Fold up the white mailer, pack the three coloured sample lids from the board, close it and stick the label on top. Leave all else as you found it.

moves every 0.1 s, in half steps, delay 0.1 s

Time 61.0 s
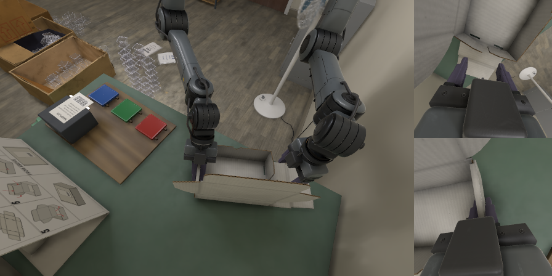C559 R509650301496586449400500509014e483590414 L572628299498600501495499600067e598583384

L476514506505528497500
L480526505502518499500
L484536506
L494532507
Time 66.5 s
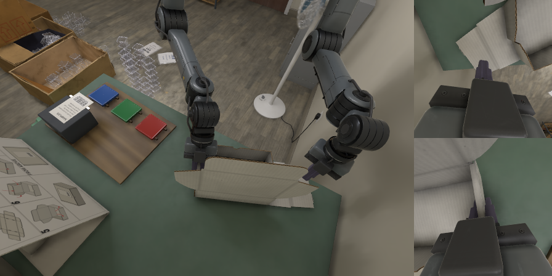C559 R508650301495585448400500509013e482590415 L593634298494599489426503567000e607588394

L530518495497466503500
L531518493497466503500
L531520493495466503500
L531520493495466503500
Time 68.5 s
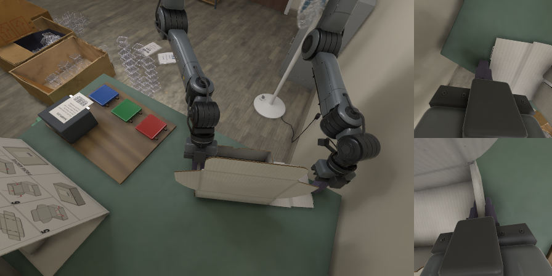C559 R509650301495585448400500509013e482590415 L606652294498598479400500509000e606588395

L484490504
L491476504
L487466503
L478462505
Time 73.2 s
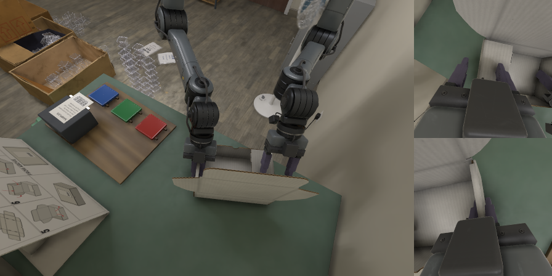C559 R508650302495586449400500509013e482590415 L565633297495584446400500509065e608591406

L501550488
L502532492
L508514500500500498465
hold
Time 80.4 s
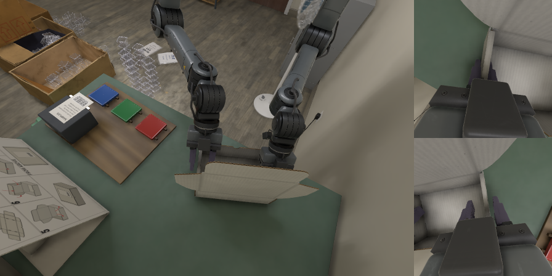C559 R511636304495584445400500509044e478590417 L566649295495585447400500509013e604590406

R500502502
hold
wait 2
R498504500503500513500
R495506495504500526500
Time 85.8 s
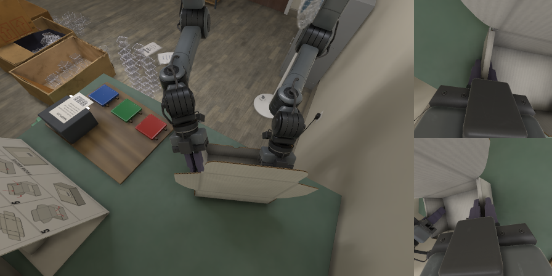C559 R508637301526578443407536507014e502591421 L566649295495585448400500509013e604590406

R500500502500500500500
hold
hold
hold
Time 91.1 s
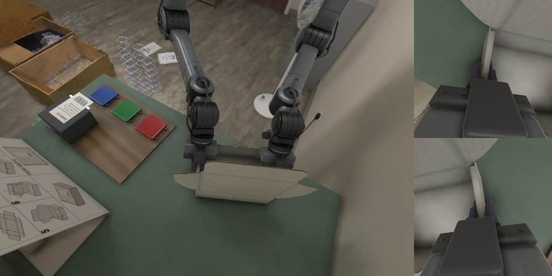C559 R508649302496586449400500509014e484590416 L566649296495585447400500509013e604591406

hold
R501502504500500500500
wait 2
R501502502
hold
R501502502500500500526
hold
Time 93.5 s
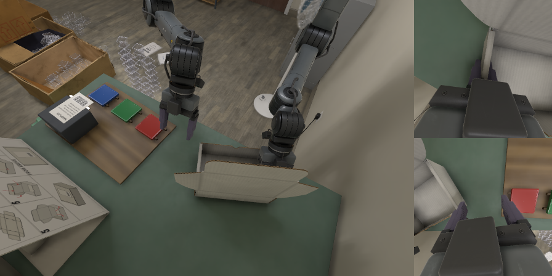C559 R485627333487593467410502543080e470590436 L566649296495585447400500509013e604591406

R419520566511518497500
R425524559511516497500
R437528552509516498500
R452526542506512500500
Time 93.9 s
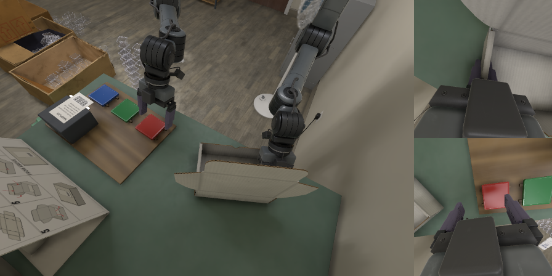C559 R469631345486596476416501555094e476590447 L566649296495585447400500509013e604591406

R470518528504508499500
R489510512
R497504503502500500500
hold
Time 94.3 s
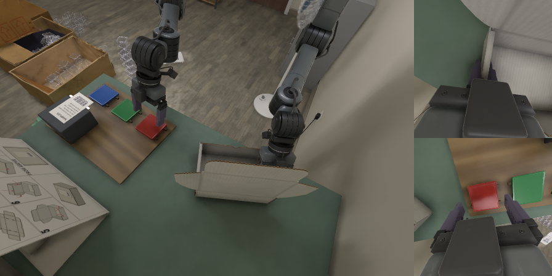C559 R465634349486597479418501557094e479590449 L566649296495585447400500509013e604591406

hold
hold
hold
R502500500
hold
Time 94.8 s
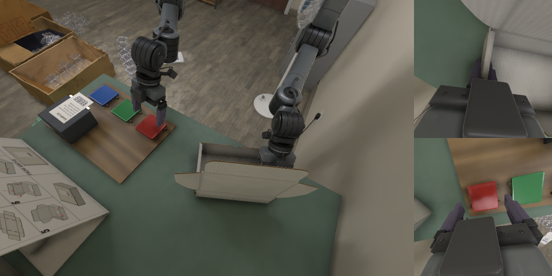C559 R465634348485597479418500557094e479590448 L566649296495585447400500509013e604591406

R502500500
hold
hold
R499524504500498500500
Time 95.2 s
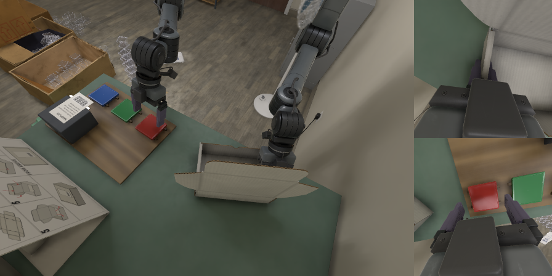C559 R465634348485597479418500557094e478590448 L566649296495585447400500509013e604591406

R497544503
R501550504
R501544502
R501536504
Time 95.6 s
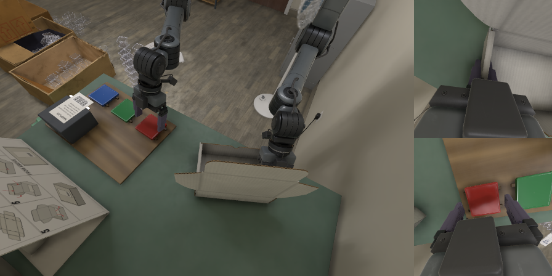C559 R465643348486597479418500557094e486591448 L566649296495585447400500508013e604591406

R501528502
R500520502
R500514502
R501508502
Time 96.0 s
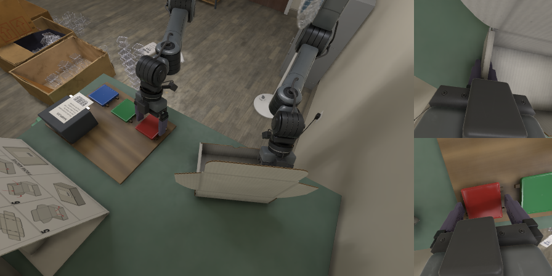C559 R464648348486597479417500556094e489591448 L566649296495585447400500509013e604591406

hold
hold
R501500502500500500476
hold
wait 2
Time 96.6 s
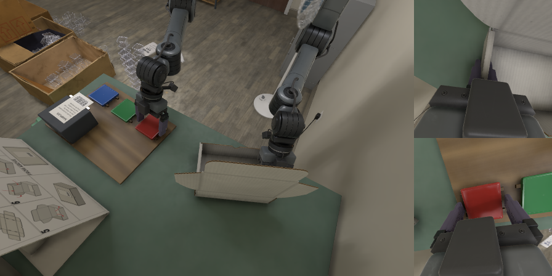C559 R465648348486597478417500556090e489591448 L566649296495585447400500509013e604591406

hold
hold
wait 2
R506472500500494500500
R514442493500490500500
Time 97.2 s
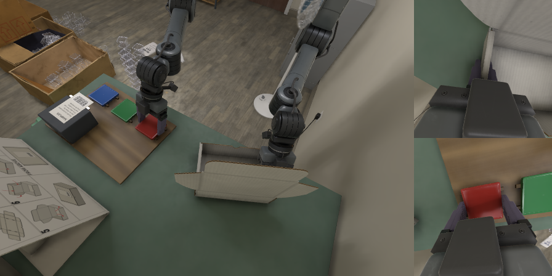C559 R465648348486597478417500556081e488591448 L566649296495585447400500509013e604591406

R522422487500486500500
R533416477500482500500
R554432464502480500500
R574454453502482499500
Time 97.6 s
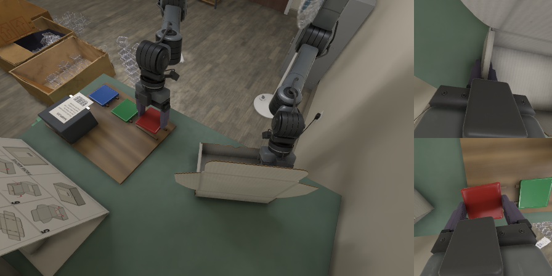C559 R471631344488596476411500546081e476590444 L566649296495585447400500509013e604591406

R584476445500482498500
R588490444500482498500
R589496442500482500500
R589496440498482500500
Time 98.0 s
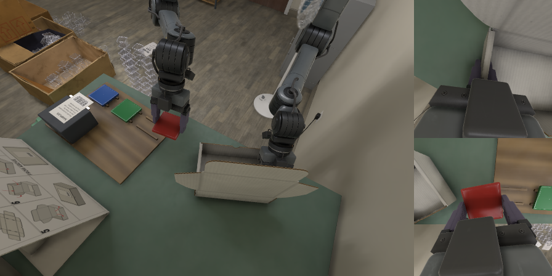C559 R489626332491597476406500533081e475591429 L566649296495585447400500509013e604591406

R591494443499484498500
R590494445500484498500
R589496442500482500500
R587500442500482500500
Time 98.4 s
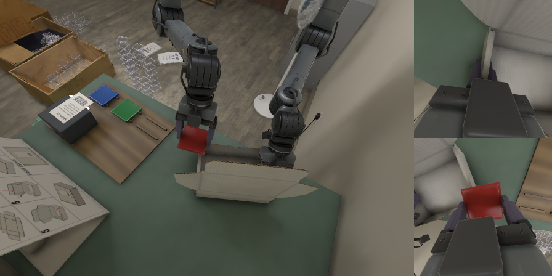C559 R509625319494597475402500521081e483590413 L566649296495585447400500509013e604591406

R584514445500482500500
R576534451499484498500
R551564470499490498500
R526588488
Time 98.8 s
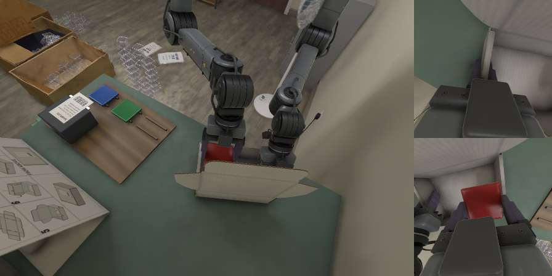C559 R527630307498597474400500509081e494587404 L566649296495585447400500509013e604591406

R506590500
R501578504
R499562504
R499544504500500500513
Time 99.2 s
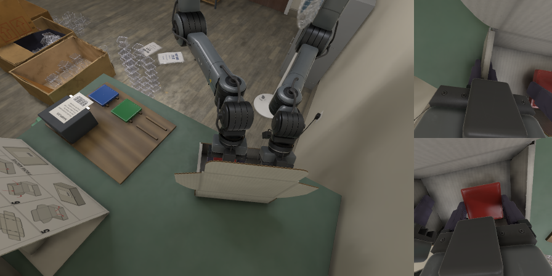C559 R529647306498597474400500508081e499587405 L566649296495585447400500509013e604591406

R497522503
hold
hold
hold
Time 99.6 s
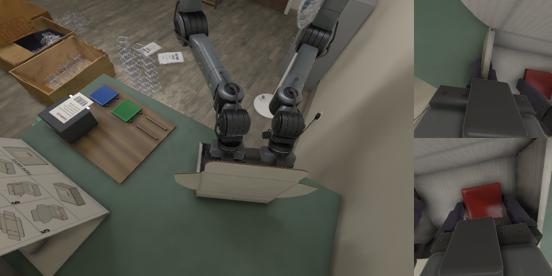C559 R529651306498597474400500508094e499587405 L566649296495585447400500509013e604591406

hold
R499472504500504500500
R499440506500508500500
R498416508500510500500
R490410514500512500500
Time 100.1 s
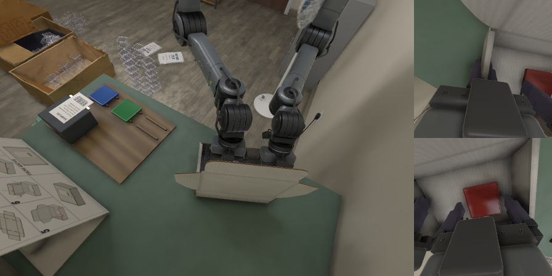C559 R528642307497596474401500512094e496587405 L566649296495585447400500509013e604591406

R465422530500514500500
R439444546502514500500
R422472556502514500500
R415492559502514500500
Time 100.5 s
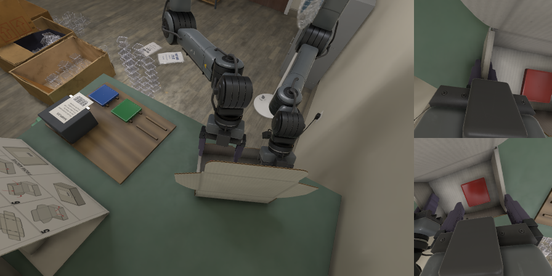C559 R519627314494596474402500522094e484589410 L566649296495585447400500509013e604591406

R412502562502512500500
R410502562500512500500
R410502562500512500500
R412502562502512500500
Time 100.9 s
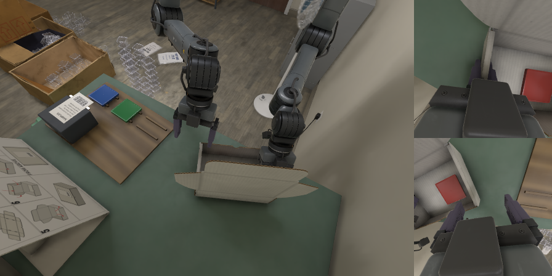C559 R499627327492596475405500531094e476591426 L566649296495585447400500509013e604591406

R412502562502512500500
R412502560500512500500
R414502561500512502500
R414502561501514502500
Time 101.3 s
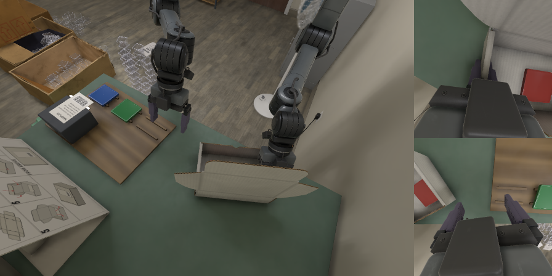C559 R479627339490597476408501539094e476590442 L566649296495585447400500509013e604591406

R412502560502514500500
R412502560500512500500
R412508560500512500500
R413514558500512502500
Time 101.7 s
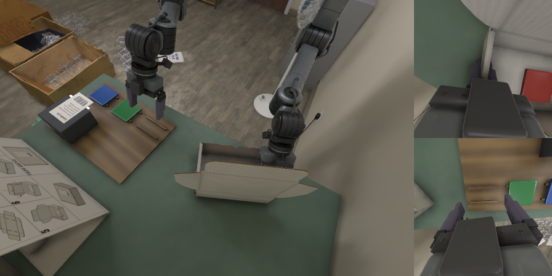C559 R459627352488597477412501548094e487590451 L566649296495585447400500509013e604591406

R422520555500512502500
R432526549502510500500
R445526538502508500500
R460522527500506502500
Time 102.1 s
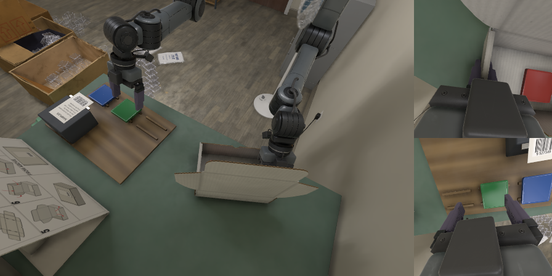C559 R443631363486597478416501555094e500590448 L566649296495585447400500509013e604591406

R482514516
hold
R500500500
hold
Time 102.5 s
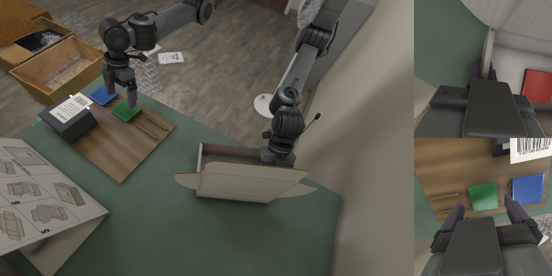C559 R439634366485596478417500556094e503590447 L566649296495585447400500509013e604591406

hold
hold
hold
Re508500502
hold
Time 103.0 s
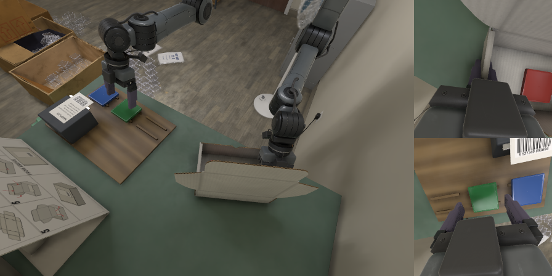C559 R439634366485596478417500556094e503590447 L566649296495585447400500509013e604591406

Re511500497
hold
Re511500490
hold
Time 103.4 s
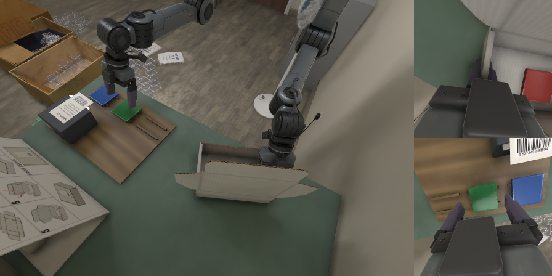C559 R439633366485596478417500556094e505590447 L566649296495585447400500509013e604591406

Re505500487
R501510504
R500530506
R500546506
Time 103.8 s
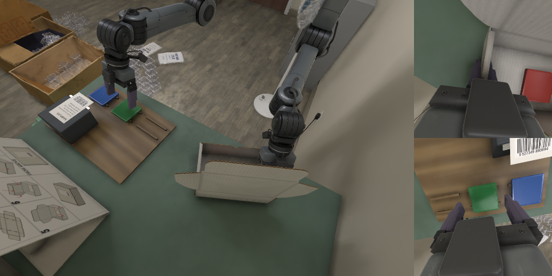C559 R439635366485596478417500556094e505590446 L566649296495585447400500509013e604591406

R501548504
R499542504e475500518
R501534502e478500515
R499524504
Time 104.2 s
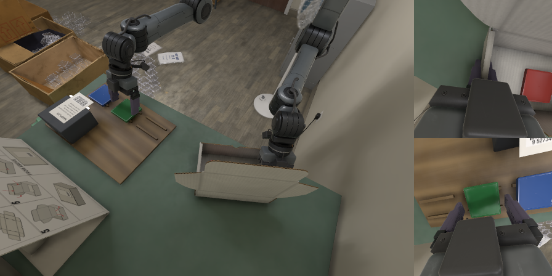C559 R438645366485596478417500556094e500590450 L566649296495585447400500509013e604591406

R502518500
R501512502
R501506502
hold
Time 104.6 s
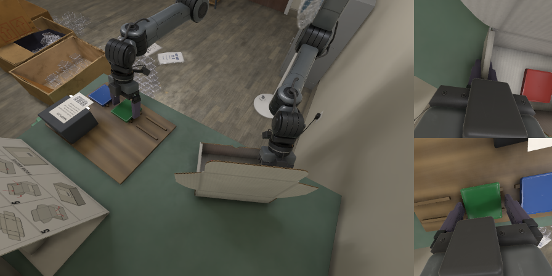C559 R439648366485596478417500556094e499590451 L566649296495585447400500509013e604591406

R500502502500502500476
hold
R501500502
hold
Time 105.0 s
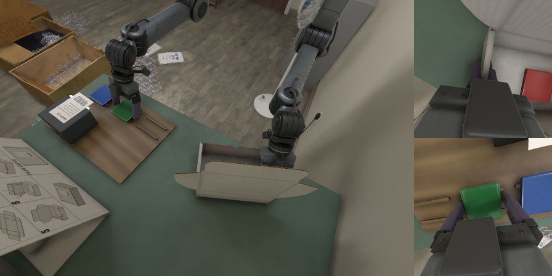C559 R439648366485596478418500557094e499590451 L566649296495585447400500509013e604591406

hold
hold
hold
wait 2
Re510500492
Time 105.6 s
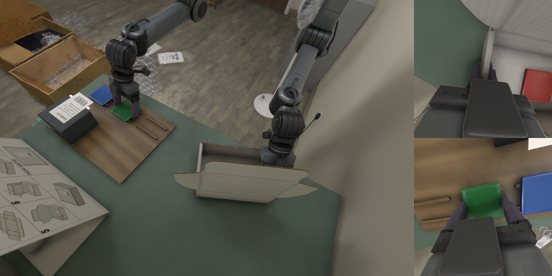C559 R439648366485596478418500557081e499590451 L566649296495585447400500509013e604591406

hold
R504492501500498500500e515500489
R507464498500494500500e522500485
R517436490500492500500e524500479
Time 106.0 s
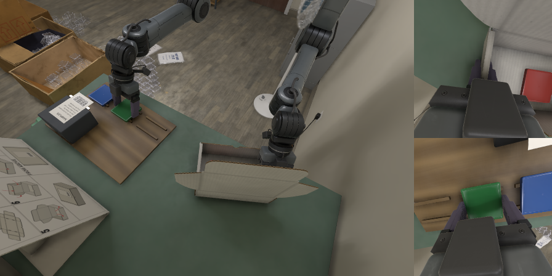C559 R439647366485596478417500556081e503590449 L566649296495585447400500509013e604591406

R527418484502488500500
R542420473502486499500
R562438458500486498500
R580462446500486500500
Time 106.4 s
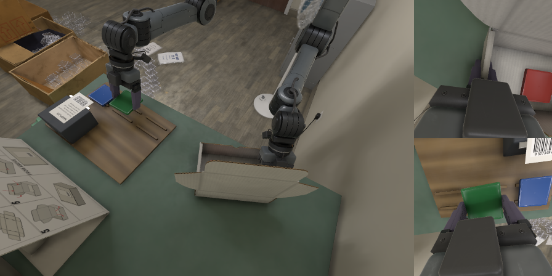C559 R447630361488597477412500548081e505590446 L566649296495585447400500509013e604591406

R587482442500486500500
R590494438500486500500
R594498437500486498500
R592498439500486498500
